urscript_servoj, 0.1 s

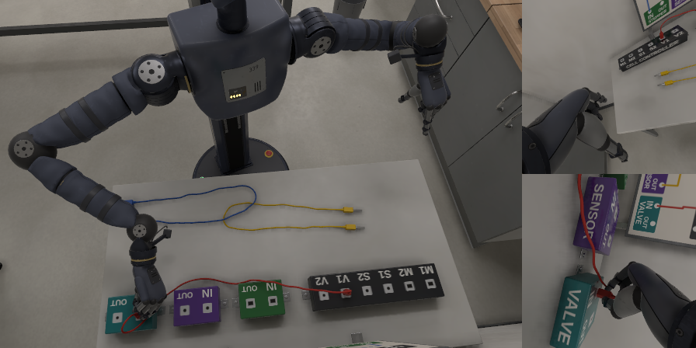R joints 71 80 -97 116 3 -53 30, 544 -471 73, 39 -74 -55, 89 46 1, 1, tips 14 37 122, 16 61 126, 6 45 63, -10 43 56, -22 42 51. L joints -1 69 40 132 78 -101 28, 378 399 249, 0 0 -100, -100 0 0, 72, tips 15 12 123, 15 -106 124, 6 -44 74, -10 -40 66, -21 -39 60. Torso joints 686. Base. Camera 699 -211 985, -39 18 -90, 39 92 1
servoj([1.2456, 1.3987, -1.6887, 2.0181, 0.0487, -0.9309, 0.5242]) # right
rq_move(252) # right
set_thumb([0.014, 0.037, 0.122]) # right
set_index([0.016, 0.061, 0.126]) # right
set_middle([0.006, 0.045, 0.063]) # right
set_ring([-0.010, 0.043, 0.056]) # right
set_little([-0.022, 0.042, 0.051]) # right
servoj([-0.0156, 1.2125, 0.7026, 2.3019, 1.3661, -1.7634, 0.4841]) # left
rq_move(64) # left
set_thumb([0.015, 0.012, 0.123]) # left
set_index([0.015, -0.106, 0.124]) # left
set_middle([0.006, -0.044, 0.074]) # left
set_ring([-0.010, -0.040, 0.066]) # left
set_little([-0.021, -0.039, 0.060]) # left
set_torso([0.686])
set_base([0.000, 0.000, 0.0000])

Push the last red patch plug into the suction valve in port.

servoj([1.2478, 1.3953, -1.6865, 2.0199, 0.0528, -0.9387, 0.5192]) # right
rq_move(255) # right
set_thumb([0.019, 0.067, 0.107]) # right
set_index([0.023, 0.024, 0.106]) # right
set_ring([-0.010, 0.044, 0.056]) # right
set_little([-0.021, 0.042, 0.052]) # right
servoj([-0.0174, 1.2062, 0.7092, 2.3041, 1.3652, -1.7688, 0.4805]) # left
rq_move(65) # left
set_index([0.016, -0.106, 0.124]) # left
set_ring([-0.010, -0.040, 0.067]) # left
set_little([-0.022, -0.039, 0.059]) # left
set_base([0.000, 0.000, 0.0002])
